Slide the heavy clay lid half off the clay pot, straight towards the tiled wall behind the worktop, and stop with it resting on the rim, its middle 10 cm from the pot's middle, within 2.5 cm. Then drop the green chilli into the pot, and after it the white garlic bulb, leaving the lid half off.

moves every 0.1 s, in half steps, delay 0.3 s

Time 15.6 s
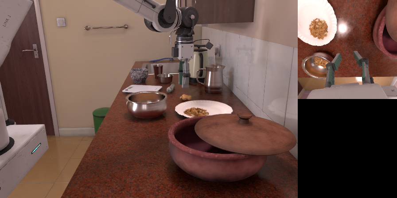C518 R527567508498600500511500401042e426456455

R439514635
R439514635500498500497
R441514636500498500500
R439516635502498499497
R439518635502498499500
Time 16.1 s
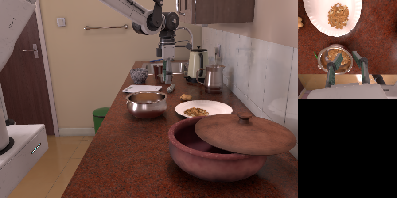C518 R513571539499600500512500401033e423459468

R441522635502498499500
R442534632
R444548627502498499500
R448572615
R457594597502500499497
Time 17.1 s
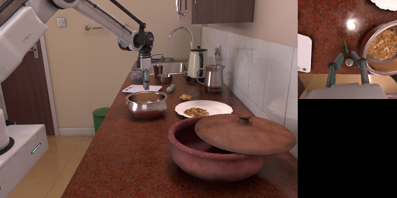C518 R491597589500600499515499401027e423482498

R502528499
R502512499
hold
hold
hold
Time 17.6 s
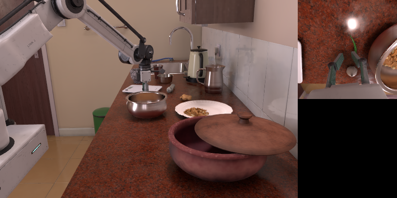C518 R491608590500600500515500401027e425488502

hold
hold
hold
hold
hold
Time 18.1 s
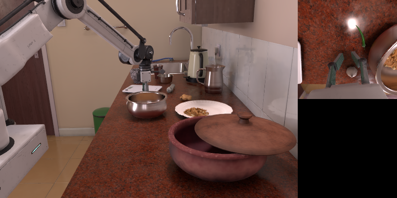C518 R491608590500600500515500401027e425488502

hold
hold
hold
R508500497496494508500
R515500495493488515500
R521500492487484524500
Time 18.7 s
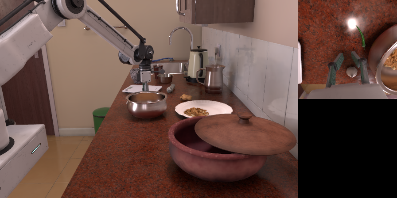C518 R491608590500600500515500401027e425488502

R519500493487482528500
R516498492486480531500
R517500487486480531497
R516498486487480528500
R513498484489484523500
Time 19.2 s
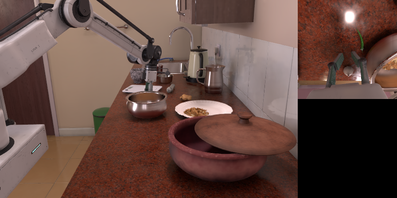C518 R494608589483598490527495404027e432499504

R512498485493490515500
R509500488
R504500492
hold
hold
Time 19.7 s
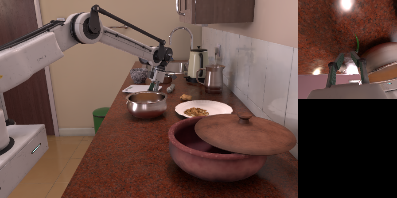C518 R497607586469593481538493408024e438512506

hold
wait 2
R519500493499494504500
R535500485500488511500
R545500477498486513500
R539502473498486513500
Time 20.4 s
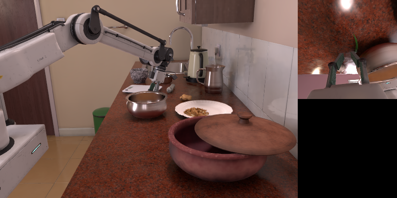C518 R498607585469593480539493408024e438512506

R528502477499490509500
R517502483
hold
hold
hold
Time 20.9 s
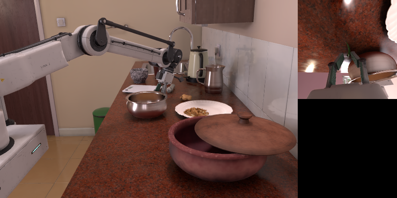C518 R506608580463590477547496412024e444523505

hold
R494508496503498503500
R490518491508496505500
R488524490508496505500
R488522491
R492514496
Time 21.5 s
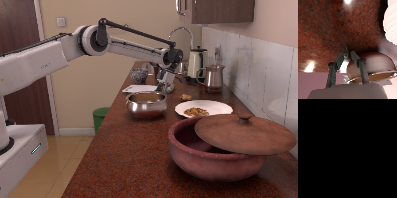C518 R506609579462590477548498412024e444521504

hold
hold
R500502500500500500485
hold
hold
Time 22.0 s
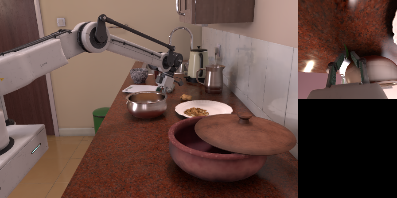C518 R504612578461590479549501413024e444519503

hold
R500500500500500500497
hold
hold
hold
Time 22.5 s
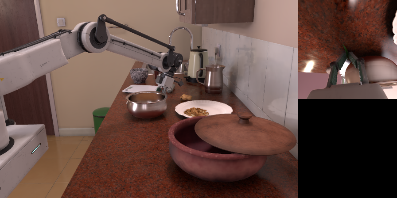C518 R504612578461590479549501413009e444519503

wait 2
R507486508502496495500
R516472515505492490500
R523460521507486485500
R525460521509484484500
R521468518506488487500
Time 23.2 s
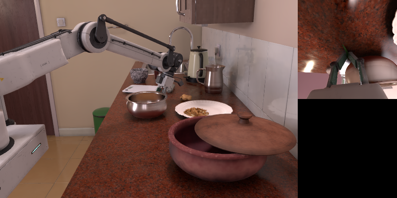C518 R505611578463591480550501414008e443518504

R514478510504494492500
R508490505
hold
hold
hold
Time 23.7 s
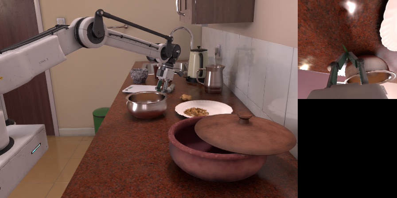C518 R509604582473594481558500418008e442515504

R501480502504500494500
R503454503509500488500
R507418502513500483500
R511394494514500480500
R514390467515498477500
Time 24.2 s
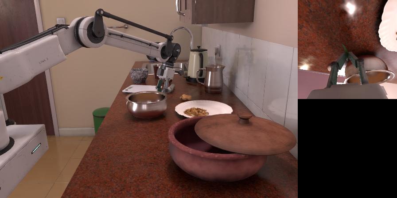C518 R510602583475595482558500418008e440510503

R514400433517494477500
R514426397518490479500
R515452371517486481500
R512474357512480485500
R512486351505474492500
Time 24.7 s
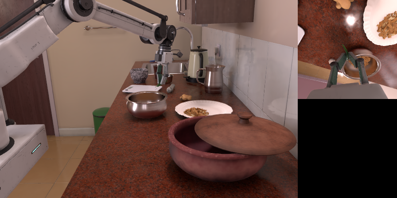C518 R512579575491599494560500420008e432480489

R511492349503470497500
R511496349500466500500
R509496350498464501500
R509496350498462501500
R509494350498460501500
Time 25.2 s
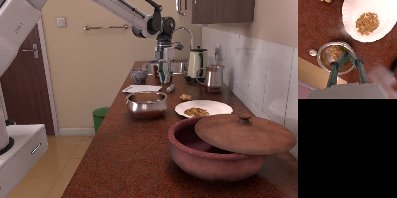C518 R515574543500600501573501432008e425461469

R511494349498460501500
R511494349497460499500
R512496351499460498500
R509496350500462500500
R509494350498466501500
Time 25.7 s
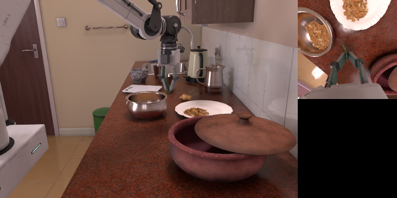C518 R517573508500600501591501458008e421452453

R511494349498470501500
R511496349497472499500
R511496349498476501500
R509496350498482501500
R509500356498488501500
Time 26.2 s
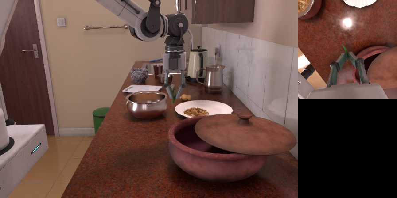C518 R519572474500600501599500484008e417447440

R508508365
R508516393
R505522421
R504524454
R503520478
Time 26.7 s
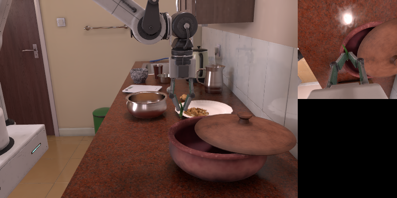C518 R522572441499600501600501495008e417446430

R502512493
hold
hold
R500500500
hold
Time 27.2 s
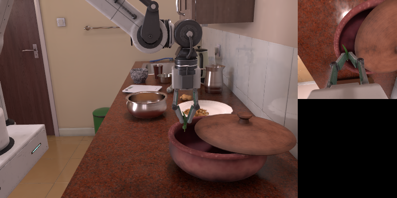C518 R522577433500600500600500495008e419447428

R500506500
R498518501
R498532501
R498544501
R498548501
R500544500
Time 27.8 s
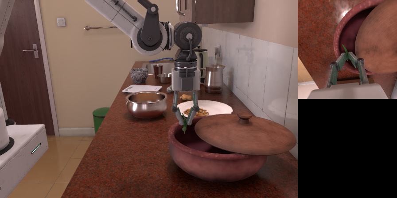C518 R522579433500600500600500495008e421448428

R500534500500500500510
hold
hold
hold
R500500500
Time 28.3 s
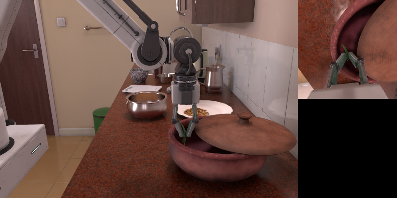C518 R522588433500600500600500495017e426451428

hold
hold
R500482500
R498460501
R495434510
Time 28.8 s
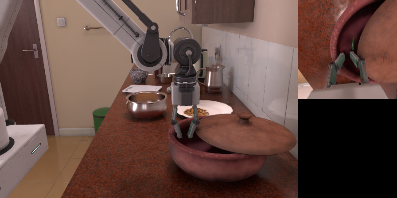C518 R522588433500600500600500495018e426451428

R491424527
R479430565500506500500
R465446602500514500503
R455468627500526500500
R454484632500536500503
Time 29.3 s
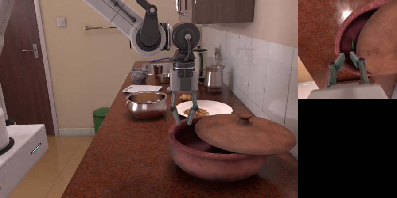C518 R520575437499600500600501494018e417446429

R460492619502542499500
R464496607502544499504
R467498597502546499500
R468500593501546502504
R468500593501546502500
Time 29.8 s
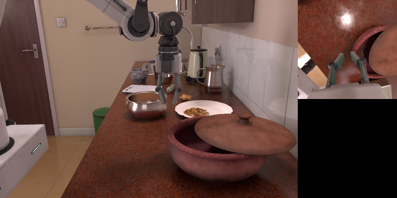C518 R511570465500600500595500468027e409444437

R470500592501544502503
R470500592502544499500
R469500590502544499504
R467500591502546499500
R468500593500546500503
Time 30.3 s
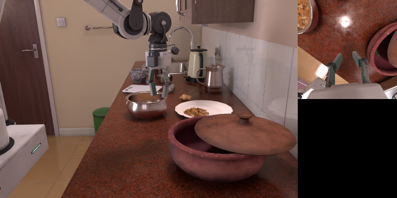C518 R504570486500600499577500437035e408444443

R468500593501546502500
R468500593501544502504
R469500590503544501500
R470498592502544499504
R470498592502546499500
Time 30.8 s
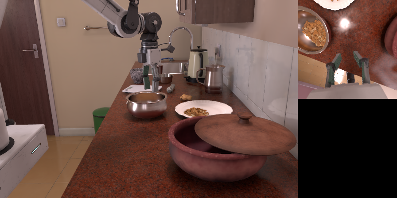C518 R496570507500600499550500413046e407445450

R468498593500546500503
R467500591500544500500
R468500593500544500504
R470500592503544501500
R470500592503546501503
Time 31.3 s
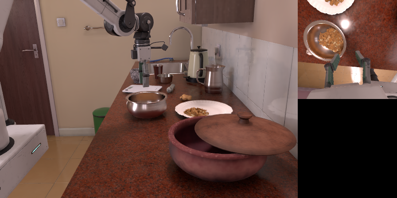C518 R489570528500600499517499401053e407447458

R469500590502546499500
R467502591500544500504
R468504593500544500500
R467508597501544502504
R463518609502544499500
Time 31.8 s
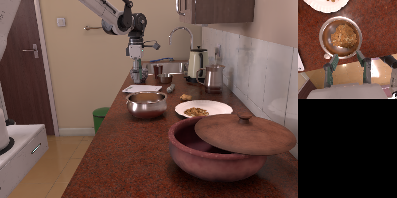C518 R482570549500600500481500402065e407451468

R459532620502542499500
R458556624500532500500
R461578614501522502500
R471602585
R482612551502504499500
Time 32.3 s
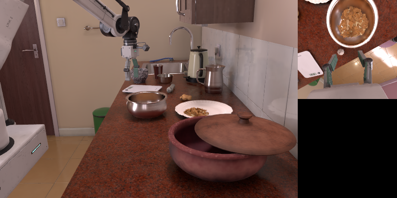C518 R474576574500600499450500413069e409459482

R491602522
R496580508
R498552501
R500530500
hold
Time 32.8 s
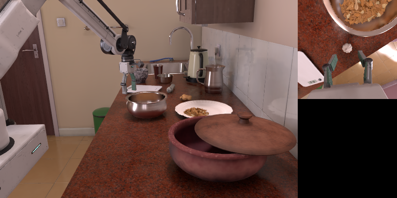C518 R469598586500600500446500416069e413473496

R500504500
hold
hold
hold
R502514499
R503530497
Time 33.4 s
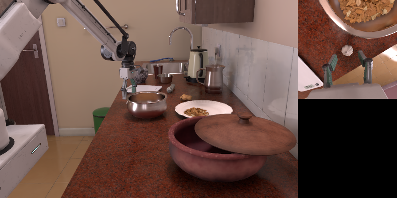C518 R469602586500600500446500416069e414474498

R503540497
R503542497
R502538499
R502532499
R500520500
hold
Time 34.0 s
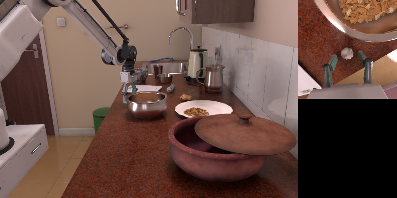C518 R470609586500600500446500416069e416478500

hold
R500500500500500500471
hold
hold
hold
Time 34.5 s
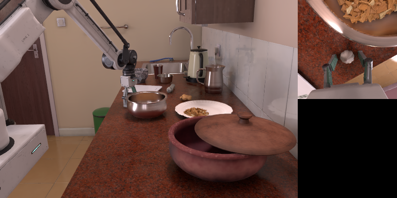C518 R470612586500600500446500416069e416480501

hold
hold
hold
R500500500500500500496
hold
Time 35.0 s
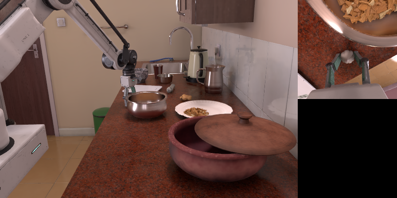C518 R470612586500600500446500416043e416480501

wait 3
R500480500
R500456500
R500420500
R501394497
R503370490
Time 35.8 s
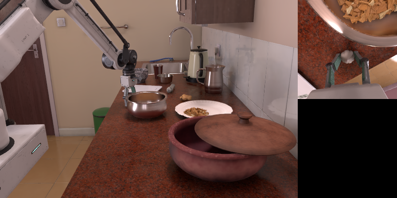C518 R470610586500600500446500416043e416478500

R507360474500498500500
R519372442500496500500
R532394407500492500500
R543426378500488500500
R547450361500484500500
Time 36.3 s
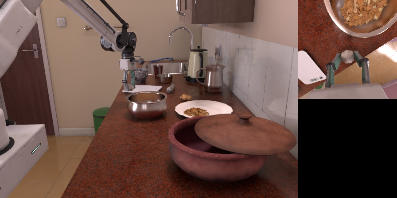C518 R471584583500600500447500415043e410464488

R548474352500484500500
R549488350498482501500
R551498349498482501500
R552502351497482499500
R552502351497482499500
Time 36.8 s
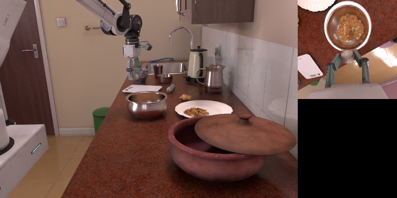C518 R481570554500600501456501410043e407451468

R549502350497482499500
R549502350498482501500
R549504350500482500500
R552502351500482500500
R552504351497482499500
